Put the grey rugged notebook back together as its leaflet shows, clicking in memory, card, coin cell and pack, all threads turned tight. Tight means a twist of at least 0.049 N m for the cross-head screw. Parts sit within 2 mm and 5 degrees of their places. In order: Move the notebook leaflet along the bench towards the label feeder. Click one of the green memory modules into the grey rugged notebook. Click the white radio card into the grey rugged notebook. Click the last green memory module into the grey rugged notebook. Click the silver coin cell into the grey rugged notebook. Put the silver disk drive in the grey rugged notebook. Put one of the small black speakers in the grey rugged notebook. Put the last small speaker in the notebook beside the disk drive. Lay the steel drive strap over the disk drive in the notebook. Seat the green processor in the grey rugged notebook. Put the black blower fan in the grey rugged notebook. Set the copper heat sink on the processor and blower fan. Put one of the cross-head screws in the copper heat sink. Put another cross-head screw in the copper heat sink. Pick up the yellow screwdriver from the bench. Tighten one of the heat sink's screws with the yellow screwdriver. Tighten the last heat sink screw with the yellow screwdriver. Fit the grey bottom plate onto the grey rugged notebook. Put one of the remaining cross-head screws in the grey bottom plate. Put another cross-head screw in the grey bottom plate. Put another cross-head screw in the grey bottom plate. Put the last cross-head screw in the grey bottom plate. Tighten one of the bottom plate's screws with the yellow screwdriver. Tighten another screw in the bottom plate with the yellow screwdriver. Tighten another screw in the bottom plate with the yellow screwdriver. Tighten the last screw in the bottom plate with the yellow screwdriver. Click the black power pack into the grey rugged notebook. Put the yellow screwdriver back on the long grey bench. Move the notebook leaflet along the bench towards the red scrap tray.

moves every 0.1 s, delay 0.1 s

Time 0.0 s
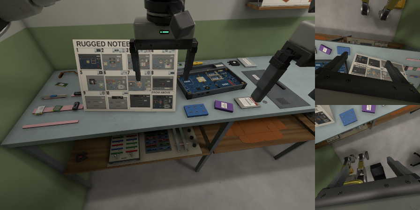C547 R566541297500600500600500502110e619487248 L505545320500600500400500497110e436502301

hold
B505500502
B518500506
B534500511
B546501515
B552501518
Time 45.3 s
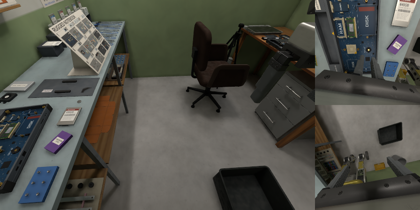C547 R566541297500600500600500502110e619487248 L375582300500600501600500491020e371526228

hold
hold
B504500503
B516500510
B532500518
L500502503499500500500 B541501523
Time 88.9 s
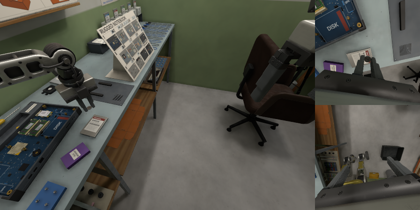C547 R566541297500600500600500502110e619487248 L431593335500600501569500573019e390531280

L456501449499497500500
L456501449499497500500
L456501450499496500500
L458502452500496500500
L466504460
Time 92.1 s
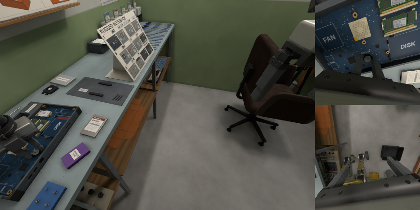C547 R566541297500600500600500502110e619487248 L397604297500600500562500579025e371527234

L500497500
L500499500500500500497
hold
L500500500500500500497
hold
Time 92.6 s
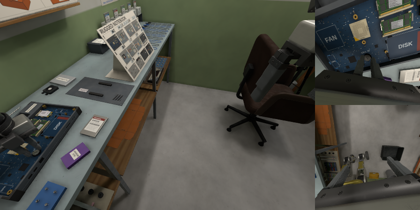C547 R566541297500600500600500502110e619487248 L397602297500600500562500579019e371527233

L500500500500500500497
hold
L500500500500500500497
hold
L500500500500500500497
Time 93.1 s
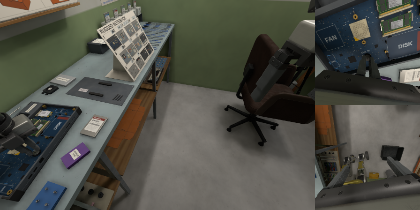C547 R566541297500600500600500502110e619487248 L397602297500600500562500579010e371527233

hold
L500500500500500500497
hold
L500501500
L500502500
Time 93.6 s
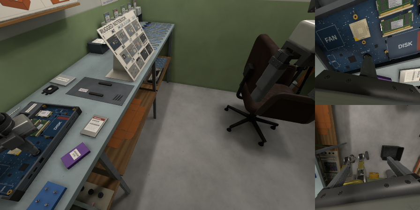C547 R566541297500600500600500502110e619487248 L397602297500600500562500579000e371527233

L500504500
L500507500
L500509500
L500509500
L500511500
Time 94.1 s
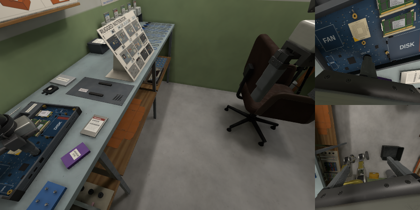C546 R566541297500600500600500502110e619487248 L397604297500600500562500579000e371527234

L500512500
L500512499
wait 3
L500508500
L500502500
L501490500
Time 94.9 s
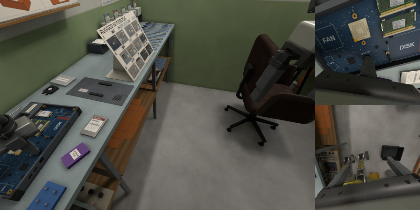C546 R566541297500600500600500502110e619487249 L397605298499600500562500579000e371527234

L504478503501499500500
L512473510502497502500
L521477520502493504540
L532486531503490506540e505504543
L541494540505487508540e511504558
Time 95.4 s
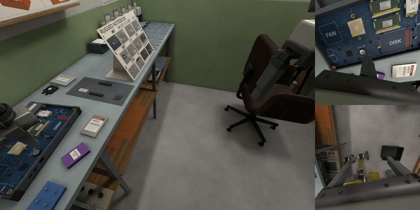C546 R566541297500600500600500502110e619487248 L402595302497600502558500582000e372527237

L545498544505485509540e519507566
L546500543505485509540e528508568
L542503538504487508540
L534506531503489507530
L523511520502492505500
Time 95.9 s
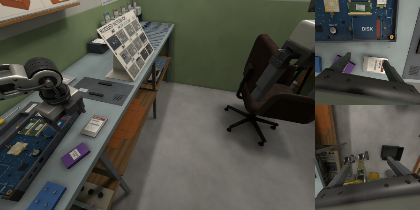C547 R566541297500600500600500502110e619487248 L425593323480598507535500594108e383530270

L512515511
L504516505501499501500
L501516501
L500512500
L500507500
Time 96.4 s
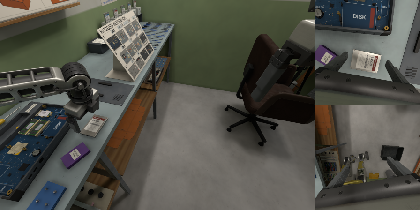C547 R566541297500600500600500502110e619487248 L431601329474596507528500596110e391534280

L500504500
hold
L500500500
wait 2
L500502500
L500505500
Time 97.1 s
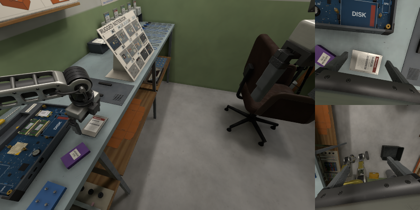C547 R566541297500600500600500502110e619487248 L431603329475596507528500596110e391535280

L500509500
L500512500500499500500
L500512499
L501510499
L500506500
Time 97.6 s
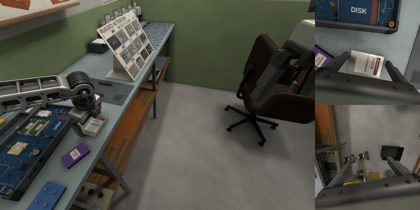C547 R566541297500600500600500502110e619487248 L431607329475596507527500596110e392537280

hold
L500501500
L500501500500500500460
L500500500500500500460
L500500500500500500460
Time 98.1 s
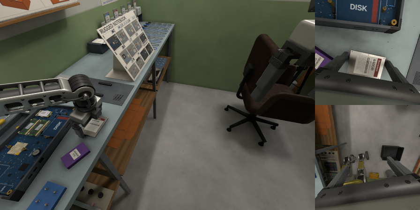C547 R566541297500600500600500502110e619487248 L431609329475596507527500596099e392538280

L500500500500500500490
L500500500500500500490
L500500500500500500490
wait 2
L500495500
L500488500
L500478500
L499470500
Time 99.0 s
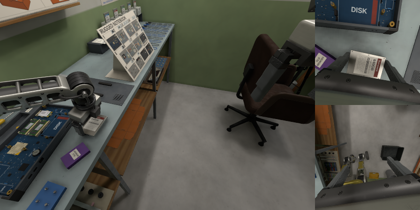C547 R566541297500600500600500502110e619487248 L431607329474596507527500596099e392537280

L491468499500499500500
L480472499500498500500
L466481497500496500500
L453490496499494500500e480490474
L444496496500494500500e480493470
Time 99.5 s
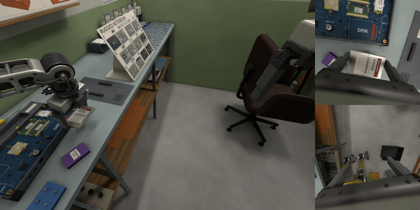C547 R566541297500600500600500502110e619487248 L420593328474596506523500597099e386532274

L444500496500494500500e482495470
L453505496500495500500
L466509497500496501500
L482512498
L493513499
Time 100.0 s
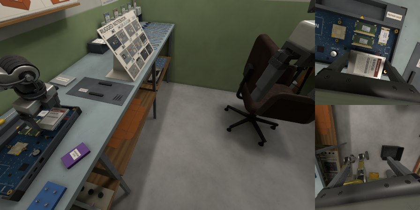C547 R566541297500600500600500502110e619487248 L397594327474597504515500599099e379530262

L498510500500499500500
L500506500
hold
L501501500
hold
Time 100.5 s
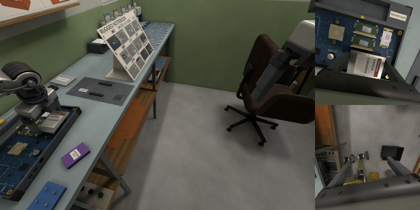C547 R566541297500600500600500502110e619487248 L395599326474596503513500599099e378531261

L500500500
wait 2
L500502500
L500505500
L500509500500501500500
L500511500
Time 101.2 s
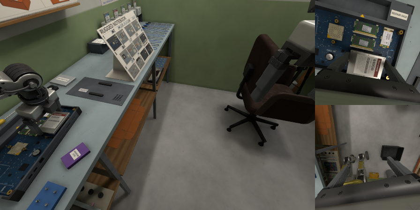C547 R566541297500600500600500502110e619487248 L395600326474596503513500599099e379531262

L500510500
L500508500
L500505500
L500503500
hold
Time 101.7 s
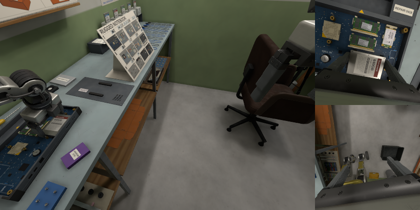C546 R566541297500600500600500502110e619487248 L395605326474596504514500599099e379533262

hold
hold
L499502500500500500510
L499502500500500500507
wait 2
L500499500
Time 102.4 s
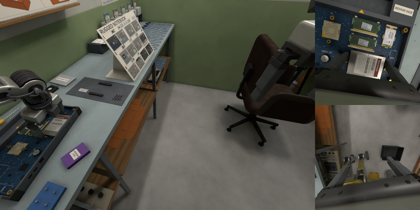C547 R566541297500600500600500502110e619487248 L395605326473596503514500599106e379533262

L500494500
L499485499500501499500
L498476498500504499500
L495473495500511498500
L490475489499520497500
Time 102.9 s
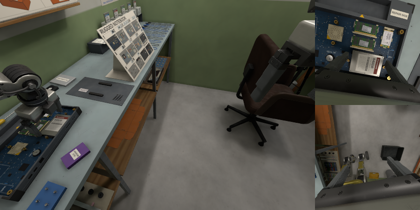C547 R566541297500600500600500502110e619487248 L395599326474597504517500599106e378531260

L486480484498529496500
L484485480497537494500
L482488478496541494500
L481489477495542495500
L481489476494542496500
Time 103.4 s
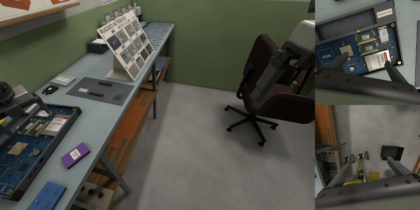C547 R566541297500600500600500502110e619487248 L388589317487599511567500574106e372527243

L480490475493542496500
L481490476493540497500
L482491478494537499500
L485492482495530500500
L490495488496521500500
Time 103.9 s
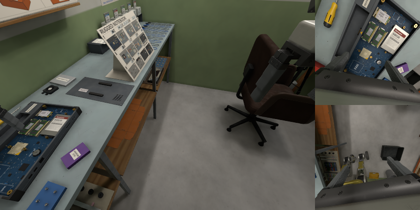C547 R566541297500600500600500502110e619487248 L377583304499600504600500509106e371525230

L494497493497512500500
hold
hold
hold
B499500502
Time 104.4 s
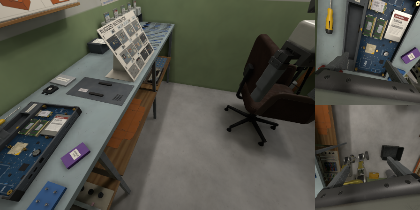C547 R566541297500600500600500502110e619487248 L374582301500600500599500488106e371525229

B499500509
B499500518
B499500528
L499500500 B499500538
R499500500 L499500499 B498500546
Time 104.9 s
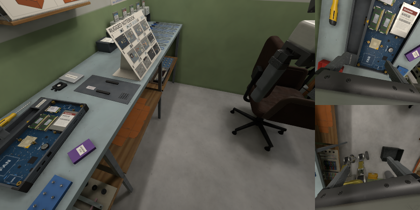C547 R566541297500600500600500502110e619487246 L375582301500600500599500489106e371525231

B498500554
B497500561
B497500567
L500500499 B497500572
B497499576
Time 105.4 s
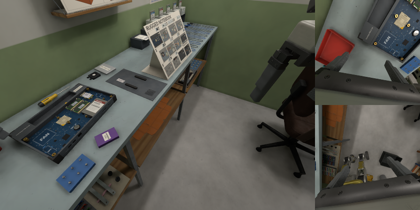C547 R566541297500600500600500502110e620486245 L374582301500600500599500489106e372525232

R500500501 B496499579
L500500500 B496500581
B497500582
R499500500 B497500581
L500500500 B497500579
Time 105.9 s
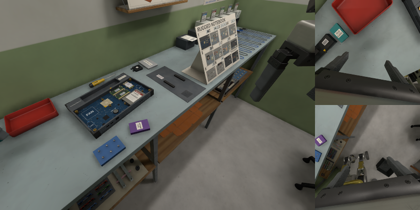C547 R566541297500600500600500502110e620486245 L374582300500600500599500489106e372525232

B496500576
B497500572
B497500567
B497499561
B497499554
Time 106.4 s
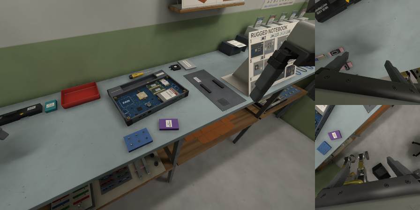C547 R566541297500600500600500502110e619486246 L374582300500600500599500489106e372525231

R501500499 L501500500 B498500546
L501500501 B499500538
B499500528
B499500519
L501500501 B500500509
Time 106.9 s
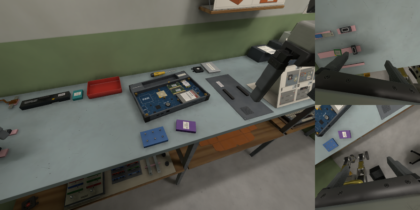C547 R566541297500600500600500502110e619486248 L374582301500600500599500489106e371525229

R501500499
R501500500
hold
hold
hold
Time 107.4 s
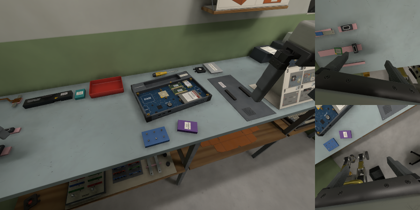C546 R566541297500600500600500502110e619487248 L375582301500600500599500489106e371525229

hold
L494503505500497500460
L485507512500493500460
L472514523500487500464
L463519531500482500500
L459523534500480500500
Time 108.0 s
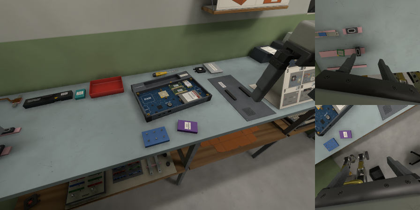C546 R566541297500600500600500502110e619487248 L368585306500600500600500499056e371526234

L461524531500481501500
L472523523501486501500
L483522514501491501500
L492520506
L497518502
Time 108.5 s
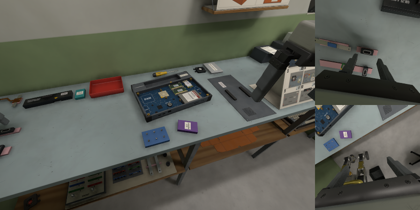C547 R566541297500600500600500502110e619487248 L352596319501600500596500527057e375531253

L500513500
L500508500
L500504500
hold
hold
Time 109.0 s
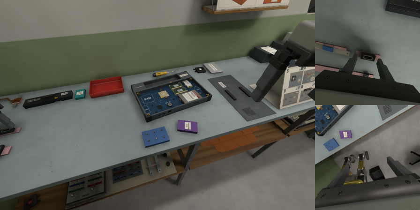C547 R566541297500600500600500502110e619487248 L351603320500600500596500529057e376533254

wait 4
L500500501
hold
hold
hold
L501501500
L501503500
L501506500
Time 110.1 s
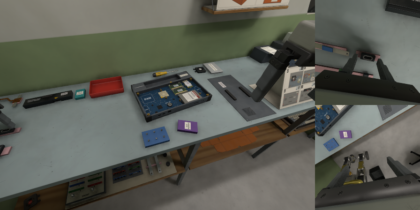C547 R566541297500600500600500502110e619487248 L351603320500600500596500529057e376533254

L501508500
L500508500
L500506500
L500504500
L500503500500499500500
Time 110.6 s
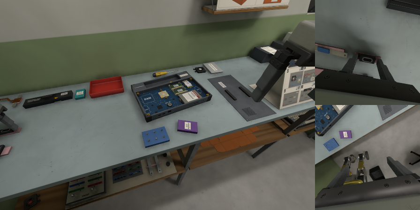C547 R566541297500600500600500502110e619487248 L351607320500600500596500528057e376534255

hold
hold
L500500500500500500460
L500500500500500500460
L500500500500500500460
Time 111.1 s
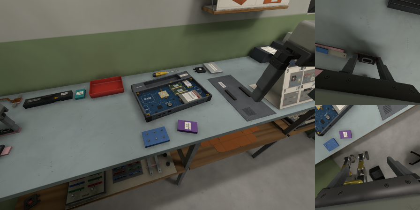C547 R566541297500600500600500502110e619487248 L351608320500600500596500529056e376534255

L500500500500500500490
L500499500500500500490
L500499500500500500490
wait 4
L500494500
L500487500
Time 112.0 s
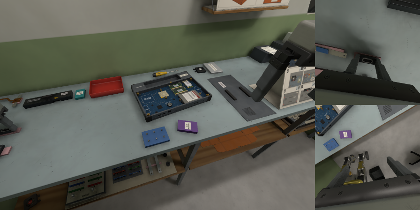C547 R566541297500600500600500502110e619487248 L351607320500600500596500529045e376534255

L502476500500501500500
L507469502500502500500
L519471504500506500500
L534478507499511500500
L551488510499515500500
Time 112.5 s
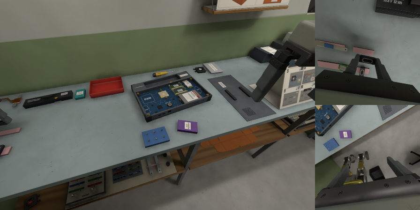C547 R566541297500600500600500502110e619487248 L357594322500600500597500523045e375530252

L563496512500518499500
L568500513500520499500e504499513
L569500514500521500500e507500520
L569500514500521500500e509500523
L569501513500521499500
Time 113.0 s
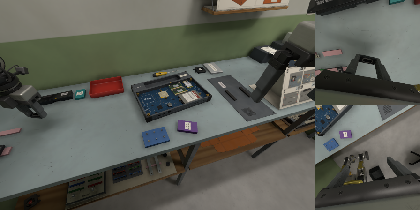C546 R566541297500600500600500502110e619487248 L388592328499600500600501492045e376530257

L569500513500521499500
L569500513499521500500
L568500514500520500500
L568500514500520499500
L569500514500521499500
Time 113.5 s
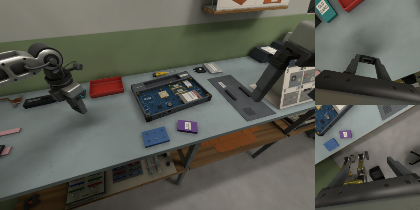C547 R566541297500600500600500502110e619487248 L428592336499600500587501451045e386532274

L569500514500521500500
L569500514501520500500
L568500513501520500500e546499532
L568500513500520499500
L566500513500520499500
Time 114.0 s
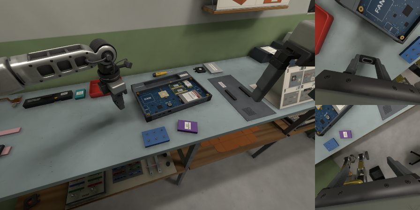C547 R566541297500600500600500502110e619486248 L466592343499600500562500422045e409533294

L556504511500517500500
L543508509501513500500
L526512506501508499500
L512514503501504499500
L503512501
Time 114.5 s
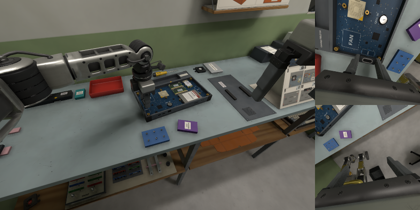C547 R566540297500600500600500502110e619486248 L489596348500600500541500409045e432535303

L501508500500500500500
hold
hold
L499500500
hold
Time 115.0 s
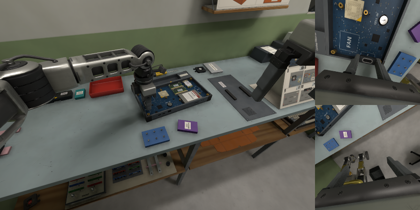C547 R566540297500600500600500502110e619486248 L490599348500600500541500409045e433537303

hold
hold
L500502500
L500505500
L500509500
L500511500
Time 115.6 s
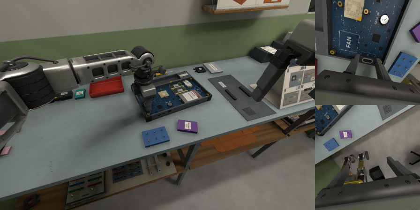C547 R566540297500600500600500502110e619487248 L489600348500600500541500409045e433537303

L500511500
L501509500
L501506500
L500504500
hold
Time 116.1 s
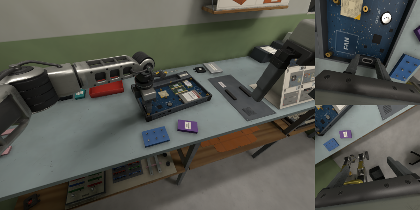C546 R566540297500600500600500502110e619487248 L490604348500600501541501409045e434539303

hold
hold
L500502500500500500510
L500502500500500500504
hold
hold
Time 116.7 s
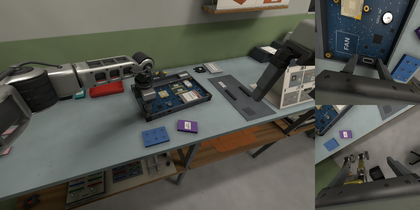C547 R566540297500600500600500502110e619486248 L489604348500600500541500409051e434540302

L500498500
L500493500
L497483499
L491475496
L478475492500501500508
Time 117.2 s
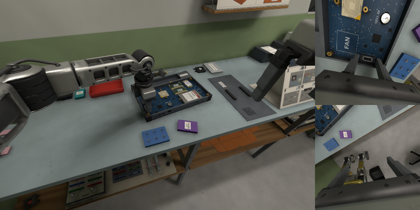C547 R566540297500600500600500502110e619486248 L489601347500600500541500409049e433538302

L462482486
L448491481500501500500
L439497478500502500500
L435499476
L433500475499502500500
